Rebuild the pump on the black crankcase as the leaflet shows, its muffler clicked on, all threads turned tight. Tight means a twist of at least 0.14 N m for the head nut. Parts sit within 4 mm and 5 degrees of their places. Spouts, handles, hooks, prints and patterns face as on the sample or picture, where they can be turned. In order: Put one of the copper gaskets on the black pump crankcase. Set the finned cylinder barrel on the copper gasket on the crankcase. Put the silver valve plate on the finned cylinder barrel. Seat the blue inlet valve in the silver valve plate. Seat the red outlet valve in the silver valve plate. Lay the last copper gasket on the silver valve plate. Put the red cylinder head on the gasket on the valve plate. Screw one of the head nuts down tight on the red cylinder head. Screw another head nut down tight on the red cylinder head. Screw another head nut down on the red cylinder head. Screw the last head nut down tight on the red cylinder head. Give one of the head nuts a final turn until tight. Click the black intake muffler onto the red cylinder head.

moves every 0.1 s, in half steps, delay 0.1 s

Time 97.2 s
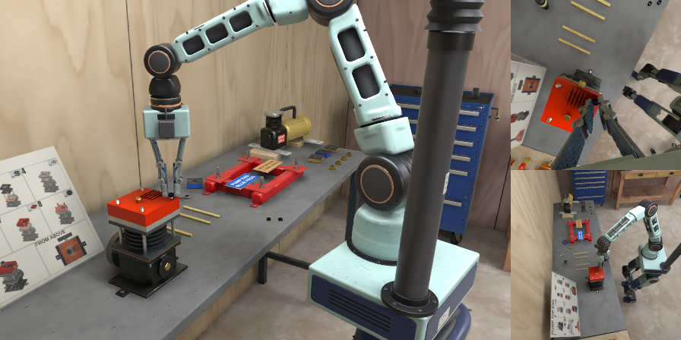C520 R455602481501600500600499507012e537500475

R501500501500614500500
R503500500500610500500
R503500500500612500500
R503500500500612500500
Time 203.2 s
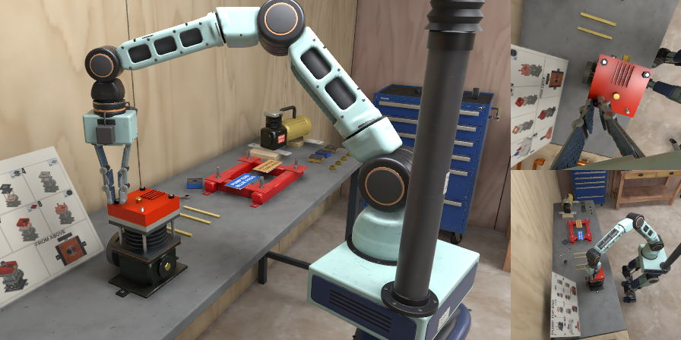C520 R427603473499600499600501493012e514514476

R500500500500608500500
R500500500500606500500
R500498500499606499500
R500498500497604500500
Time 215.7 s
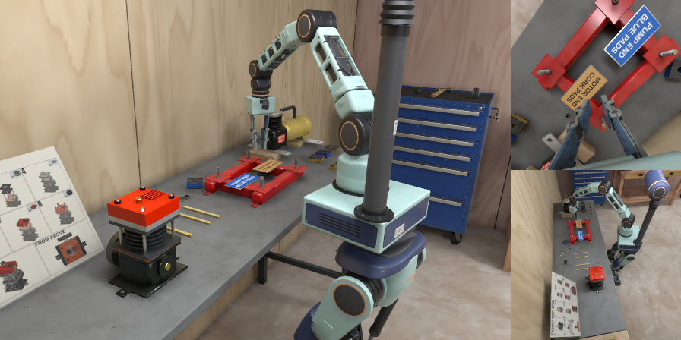C520 R506627654500600499416499446026e546518586

R517502525500462500500
R518502526500462500500
R518502526500464500500
R518502526501462499500
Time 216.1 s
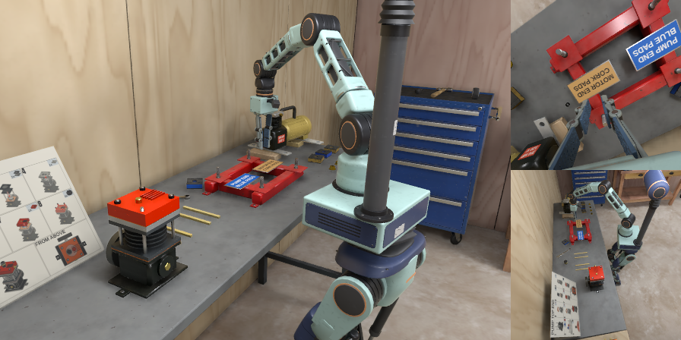C520 R510627660500600499434499425026e549521590

R518500526501462499500
R520502525500464500500
R518502526500464500503
R517504525500462500500
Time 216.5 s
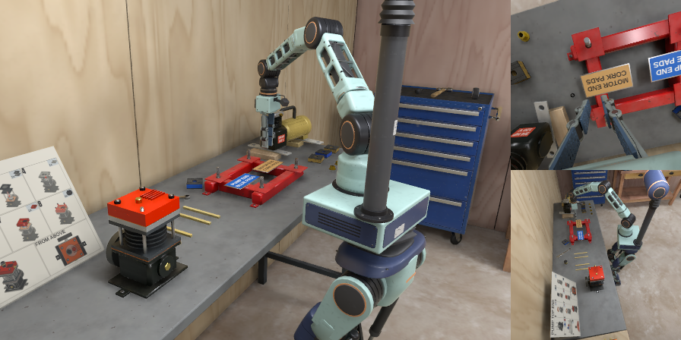C520 R513627665500600500455500411026e551523593

R517504525500462500500
R517504525500464500500
R519508524500464500500
R517510525501462499500
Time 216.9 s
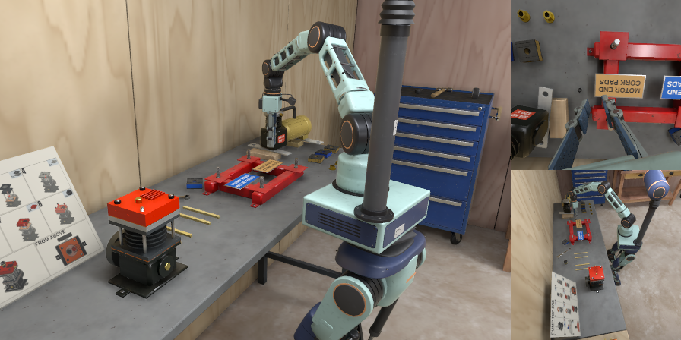C520 R517628670500600499481499402029e554527597

R519510524501462499500
R514514522500462500500
R514518522500462500500
R515524519500462500500
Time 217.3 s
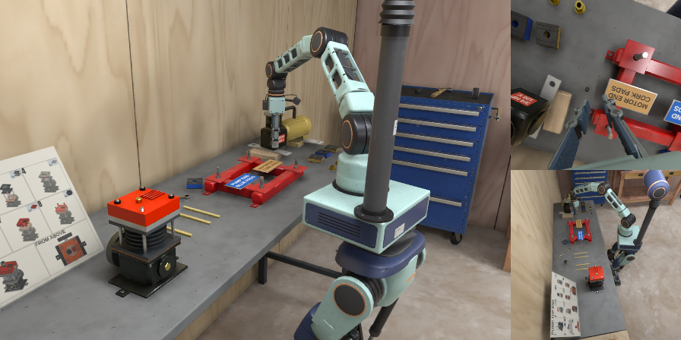C520 R521630675500600500510500400029e557531600

R513528518500464500500
R512536516503470500500
R508544512503476500500
R503538506500486500500
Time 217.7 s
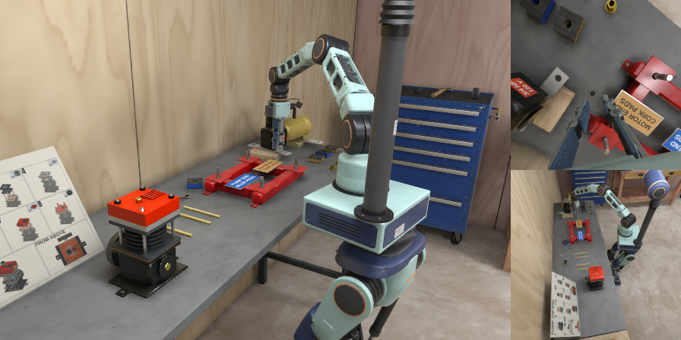C520 R524637679500600500536500407029e559537604

R500528503
R501514501
hold
hold
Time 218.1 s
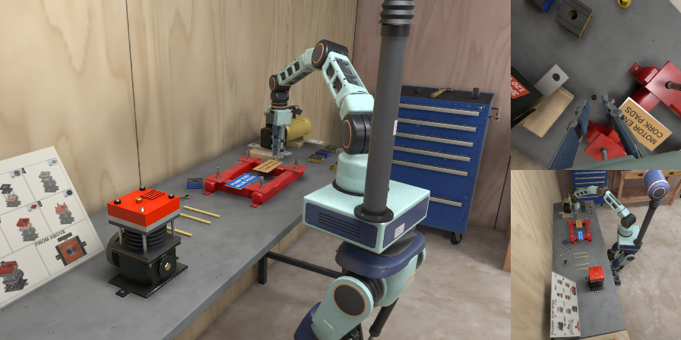C520 R524643680500600500541500409029e559540606

R500500500
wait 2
R496514504500496500500
R494526508500494500500
R495534507
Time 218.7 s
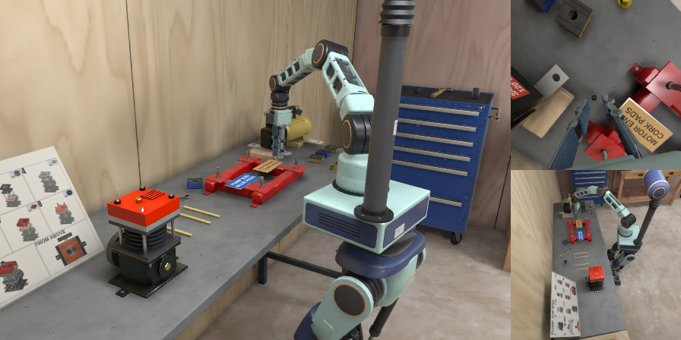C520 R524644680500600500542500409029e559541606

R497532503
R500528500
R500524500
R500516500
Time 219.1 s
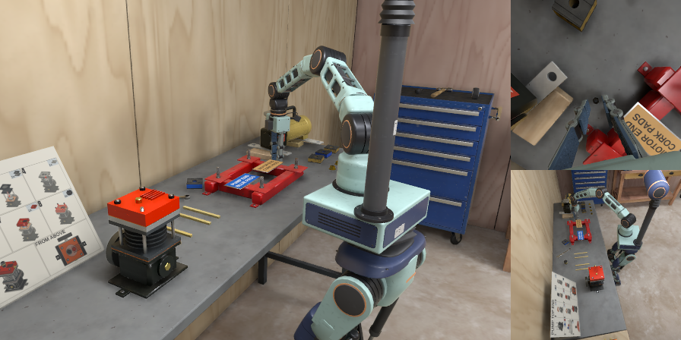C520 R523651681500600500544500410029e558545608

hold
hold
R500498500500500500471
hold
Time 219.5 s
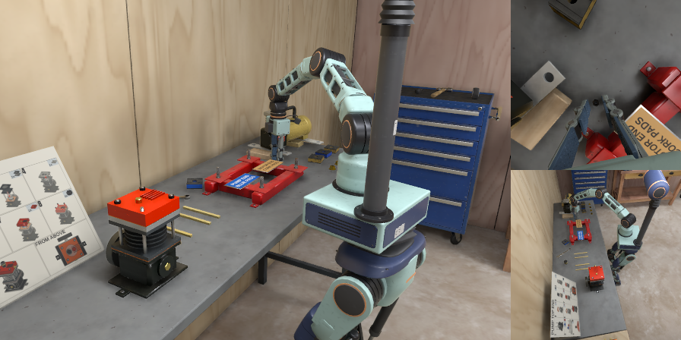C520 R523653681500600500544500410029e558546609

hold
hold
hold
hold
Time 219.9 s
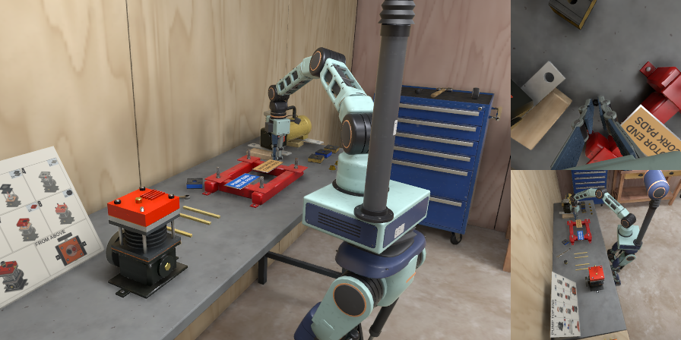C520 R523653681500600500544500410012e558546609

hold
hold
R500476500
R497450497500496500500
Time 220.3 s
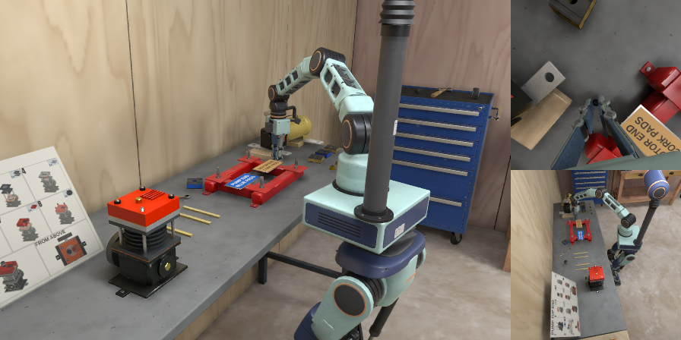C520 R523653681500600500544500410012e558546609

R494424484500488500500
R488412465500478500500e516436470
R479416441499472499500
R471432421499470499500
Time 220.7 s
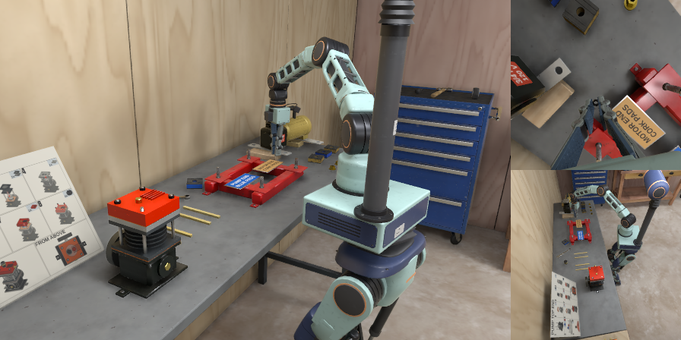C520 R522638678500600501551501414012e560536604

R467456406499470499500
R461472398497470500500
R460482396497468500500
R459482395497468500500
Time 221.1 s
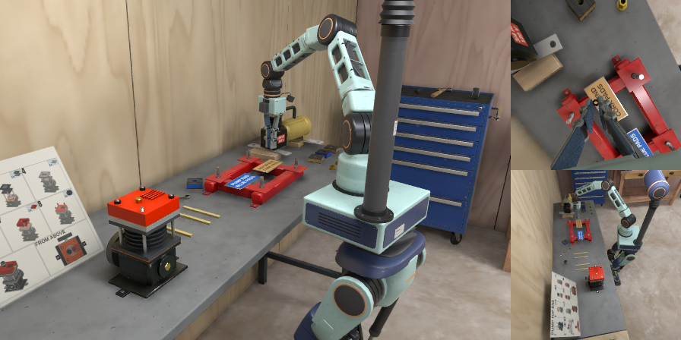C520 R515627659500600501569500428012e561520593

R461482395497470500500
R463482396497470500500
R460484396499470501500
R459482395499470501500
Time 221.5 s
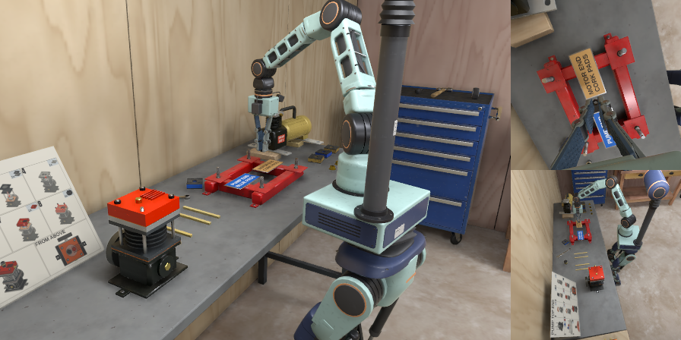C520 R507623636500600500584500446012e561509581

R461482398499470499500
R460482396499468499500
R460482393497468500500
R461482395497470500500
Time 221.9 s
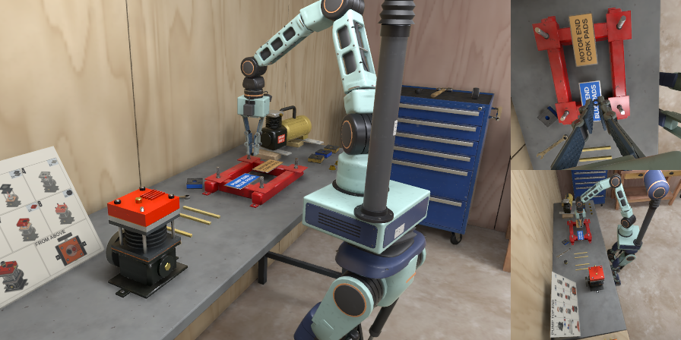C520 R498619613500600501594500467012e559502570

R461482395497470500500
R459482395497468500500
R460482396500468500500
R461482395500470500500e493490471
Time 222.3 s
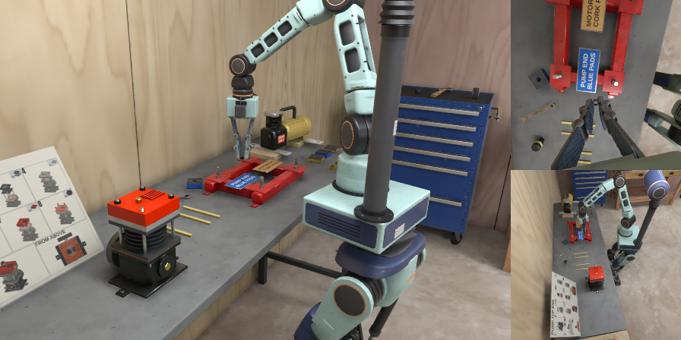C520 R490615590500600500599500489012e558498560

R461482395497470500500e491492478
R460482396497470500500
R458482397497470500500
R459482395499468501500
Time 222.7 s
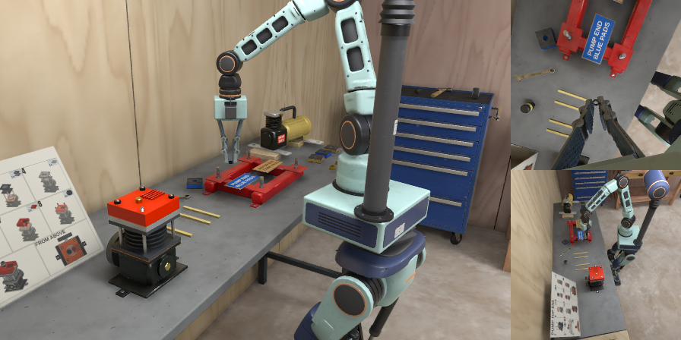C520 R482612568501600500599499512012e556496554

R460482396499468501500
R460482396499470501500
R460482396497470500500
R460482393499470499500
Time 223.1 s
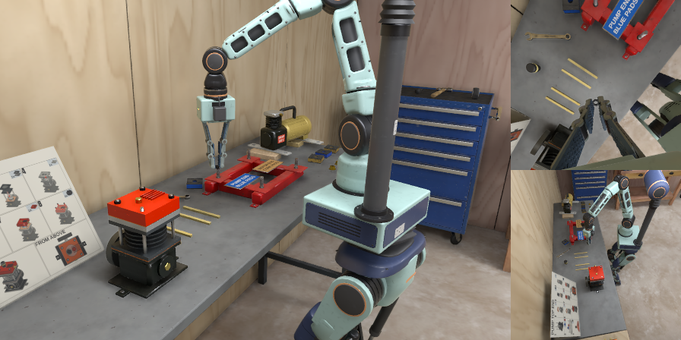C520 R474608545500600500594500535012e551496550

R461482398500470500500
R460482396499470501500
R461482395499468501500
R460484393499468501500
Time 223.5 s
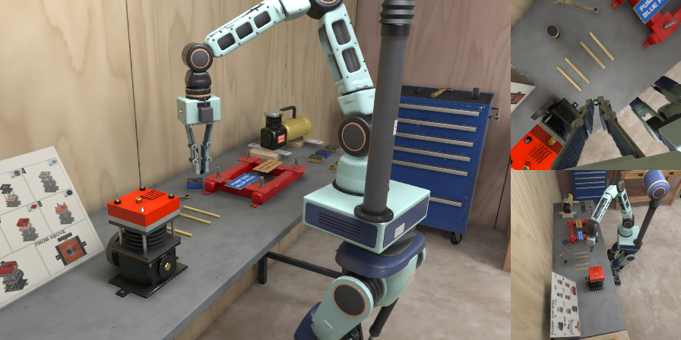C520 R466603522501600500583499555012e541498549

R460482393499470501500
R460482396497470500500
R460486396499470501500
R460490396499470501500
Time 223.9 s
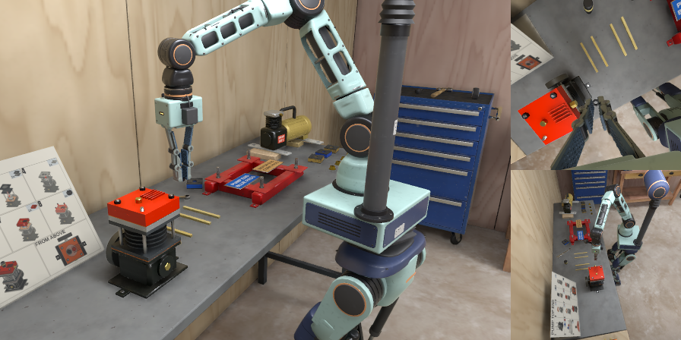C520 R457600499501600500568499573012e527504545

R461494395499470501500
R463498399499470501500
R466500409499472501500
R473500425499478501500
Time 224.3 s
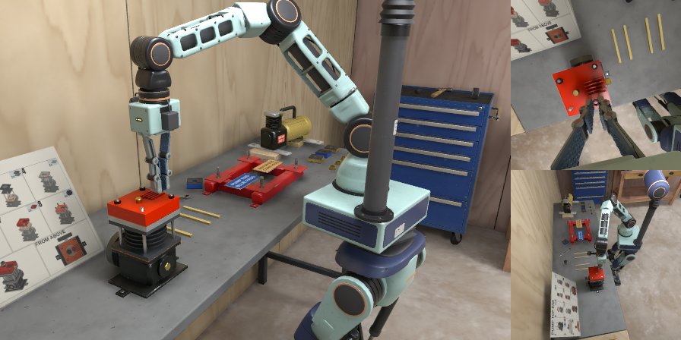C520 R448598474501600500547500588012e510516532

R480502445499484501500
R486504464499490501500
R492502483
hold
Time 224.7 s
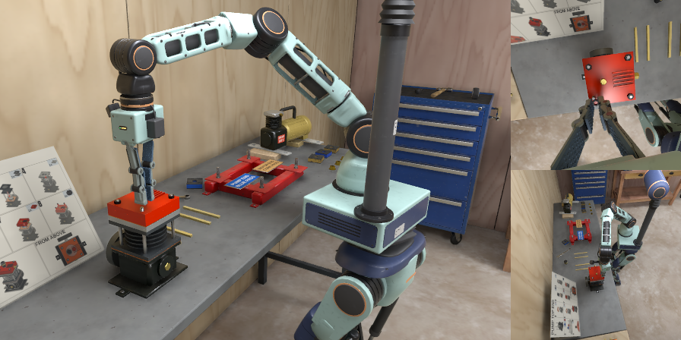C520 R445599464501600499538500593012e506520527

hold
hold
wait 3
R497506503
R496510504
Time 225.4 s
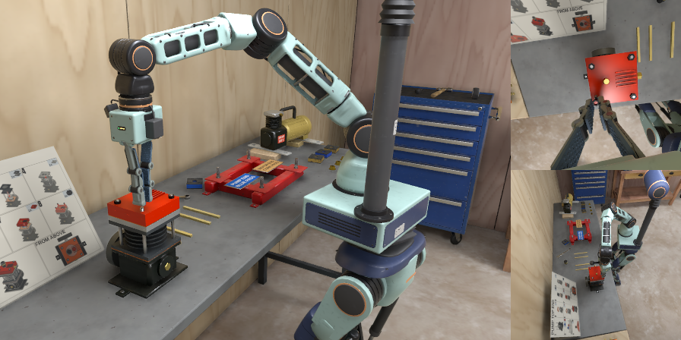C520 R444599463501600499538501593012e505520527

R496512504
R497510503
R499510501
R500510500
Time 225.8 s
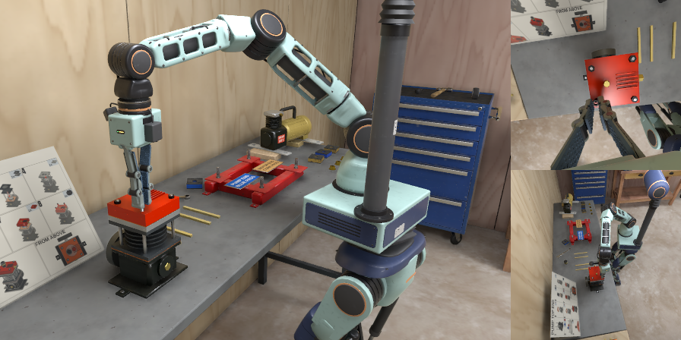C520 R443601464501600499538501593012e505521527

hold
hold
R501502499501498499500
hold
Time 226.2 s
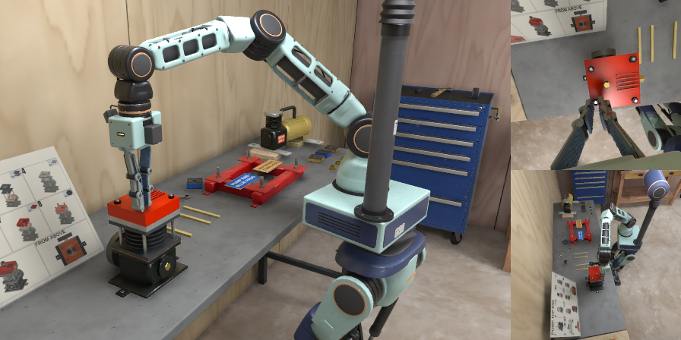C520 R443602464501600499537500593012e504521527

R501502499500500500500
hold
hold
R501502499500532500500
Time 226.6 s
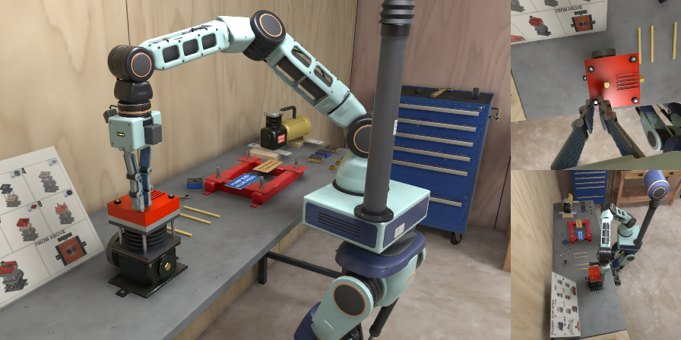C520 R443602464501600499537500593012e504521527

R500502500500566500500
R501502499500588500500e508492488
R500502500500600500500
R500502500500602500500
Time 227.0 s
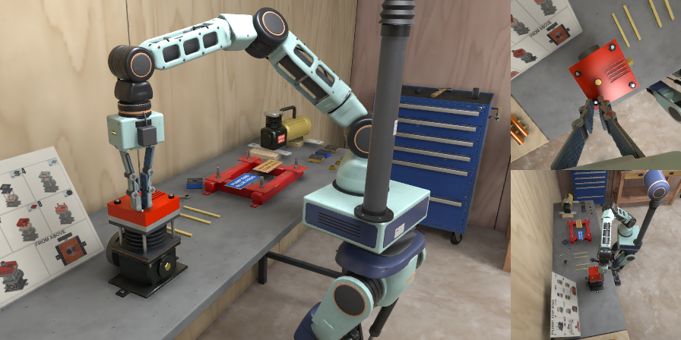C520 R443602464501600499578500563012e506519525

R500502500500602500500
R500502500500604500500
R501502499500602500500
R501502499500604500500
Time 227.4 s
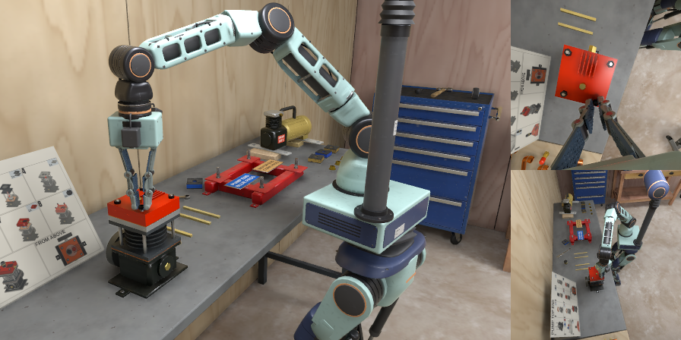C520 R443602464500600500600500491012e509517521

R500502500499604499500
R500502500499604499500
R501502499500604500500
R501502499500602500500
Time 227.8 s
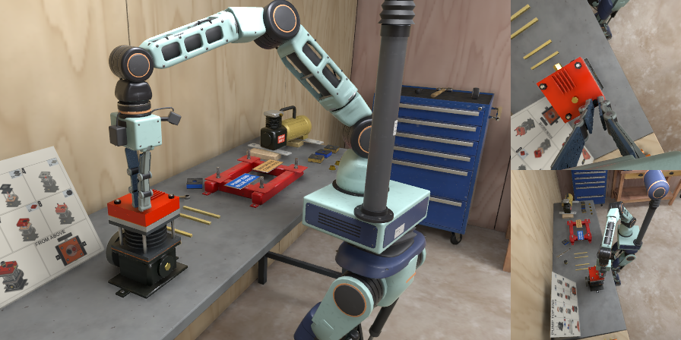C520 R443602464501600499565499424012e512514516

R501502499499604499500
R501502499500604500500
R501502499500604500500
R501502499499604499500
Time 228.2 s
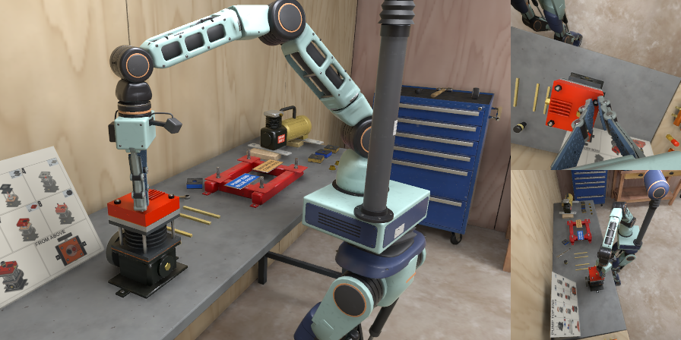C520 R443602464500600500484500401012e515512511

R501502499499604499500
R501502499500602500500
R501502499500604500500
R501502499500604500500
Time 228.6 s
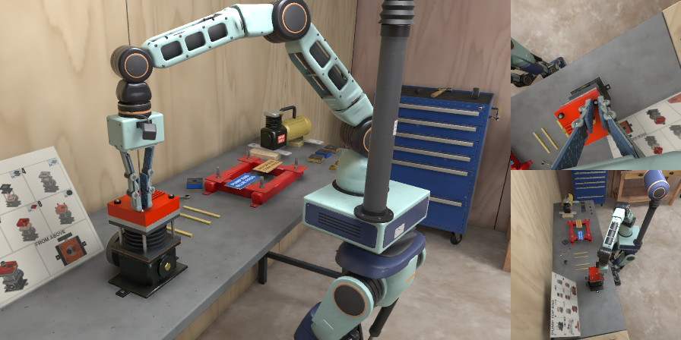C520 R443602464500600500425500434012e517512508

R501502499500604500500
R501502499499602499500
R501502499499602499500
R501502499500594500500
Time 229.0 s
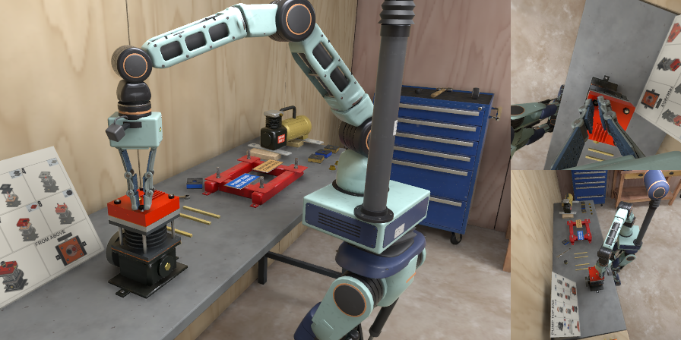C520 R443602464501600499400501504012e519511504

R501502499500580500500
R501502499500546500500
R501502499500516500511
hold
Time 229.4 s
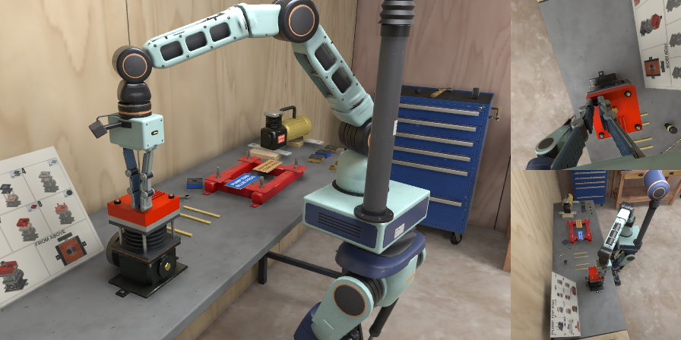C520 R443602464500600500413500549012e521511501

R500502500500490500500
R499500501500460500500
R499498501500428500500
R499498501500406500500
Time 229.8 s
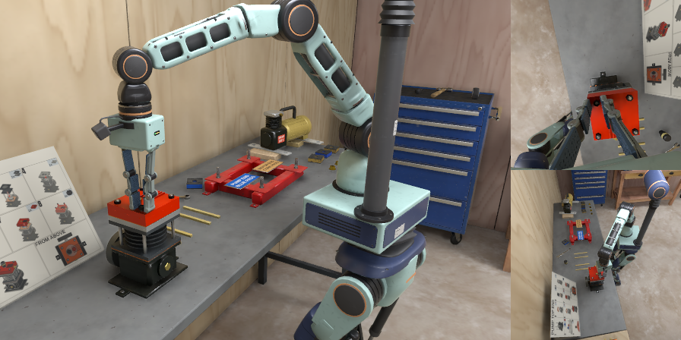C520 R443602464501600500405501532023e520511501

R500500500500394500500e486502526
R500500500500390500500
R499500501500386500500
R500500500500386500500
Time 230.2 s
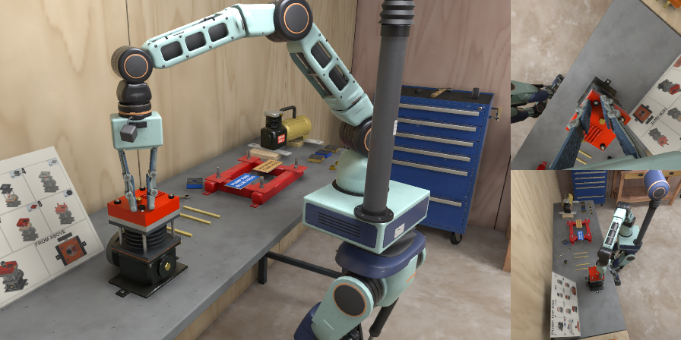C520 R443602464501600500411500455023e518511506

R500500500500388500500
R500500500500390500500
R500500500500388500500
R500500500500388500500
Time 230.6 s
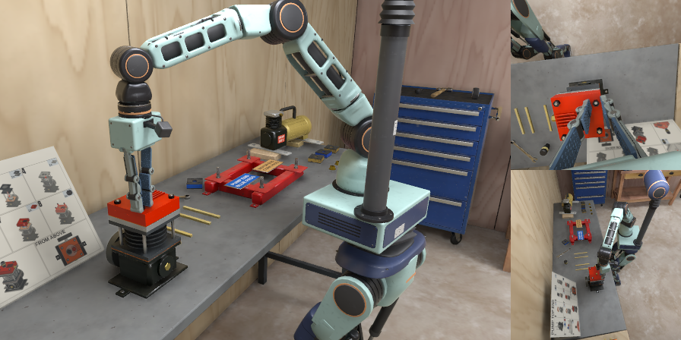C520 R443602464501600499473500404023e515512510

R500500500500386500500
R500500500500390500500
R500500500500388500500
R500500500500388500500
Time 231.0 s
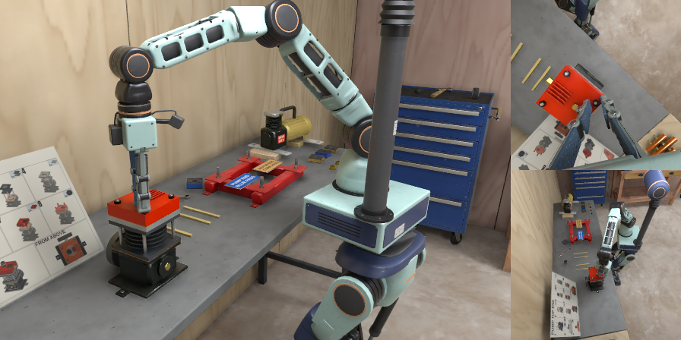C520 R443602464501600499554499416023e513514515

R500500500500388500500
R500502500500388500500
R500500500501388501500e483514526
R500500500501390501500
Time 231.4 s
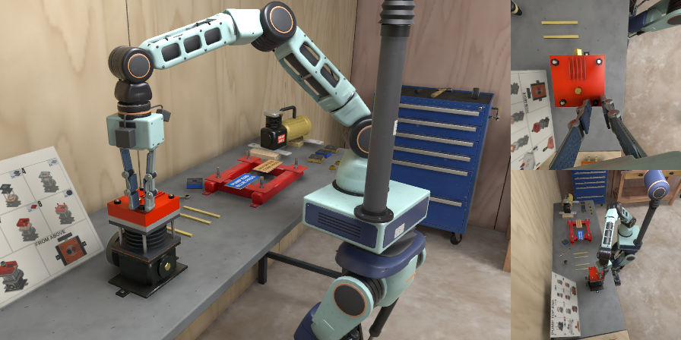C520 R443602464501600500599499484023e510516519

R500500500500390500500
R500500500500386500500
R500500500500388500500
R500500500500390500500
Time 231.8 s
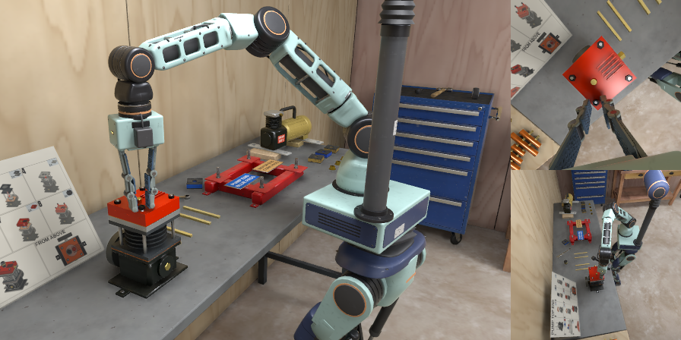C520 R443602464500600500578500563023e507519524

R500502500500390500500
R500500500500400500500
R501500499500414500500
R500500500500450500500
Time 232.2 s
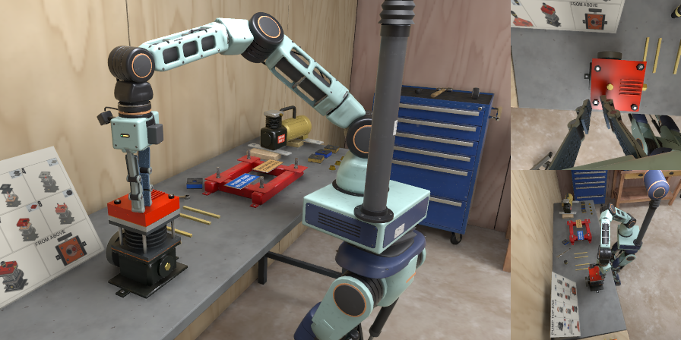C520 R443602464501600499512500599023e504522528

R500502500500482500477
R500500500500500500500
R500500500500504500500
R499500499500504500500
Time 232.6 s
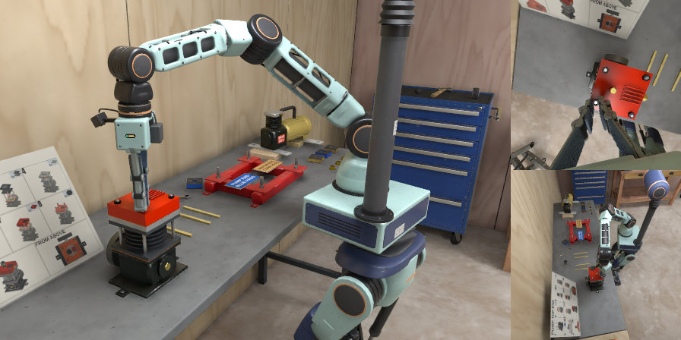C520 R443602464501600500498500600012e503523529

hold
hold
R500500500500536500500
R500500500500572500500
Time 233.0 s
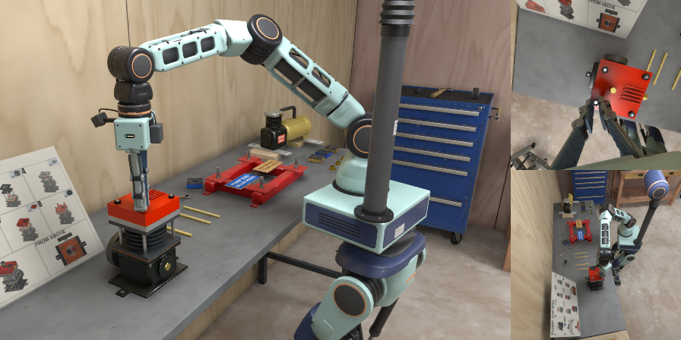C520 R443602464501600500502500600012e503523528

R500500500500594500500
R500500500500606500500e511486485
R500500500500610500500
R500500500500612500500
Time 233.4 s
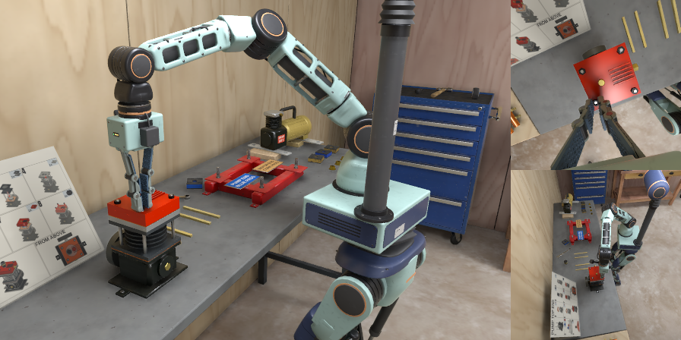C520 R443602464501600500568500573012e505520526

R500500500500612500500
R500500500500612500500
R500500500500612500500
R500500500500612500500
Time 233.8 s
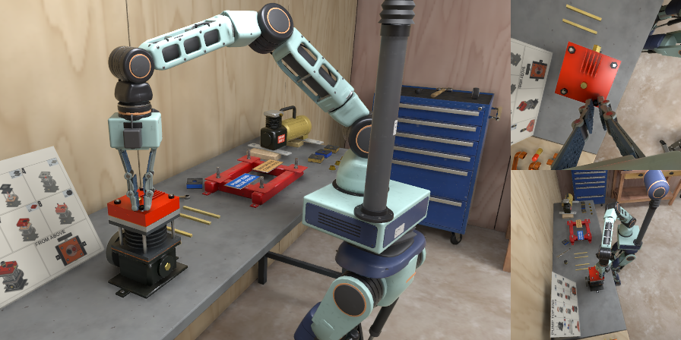C520 R443602464501600499600499498012e509517521

R500500500500612500500
R500500500500612500500
R501498501500612500500
R503498500500612500500
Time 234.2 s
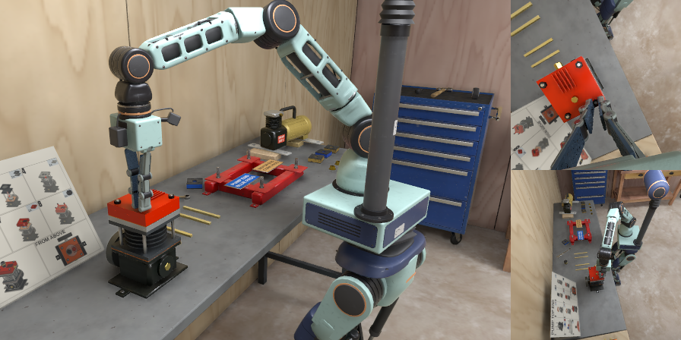C520 R443602464500600500558500418012e513514515

R503498500499612499500
R503498500499612499500
R501498499500612500500
R501498499500612500500
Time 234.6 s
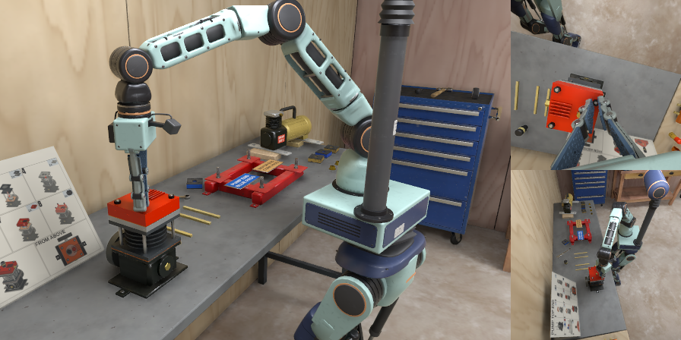C520 R443602464501600500478500402012e515512511

R501498499500612500500
R501498499500610500500
R501498499500612500500
R501498499500612500500
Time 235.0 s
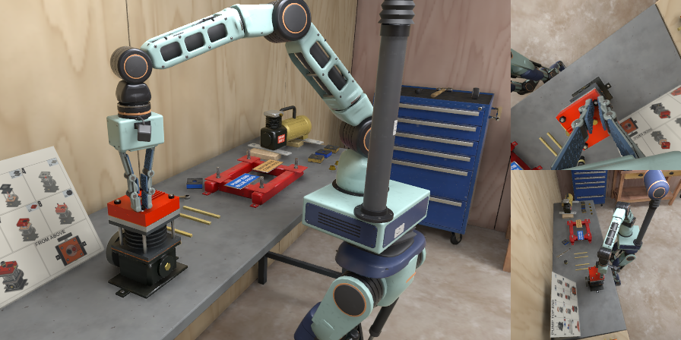C520 R443603464501600500413500451012e518511506

R501498499500610500500e508498488
R501498499500610500500
R501498499499602499500
R501498499500586500500
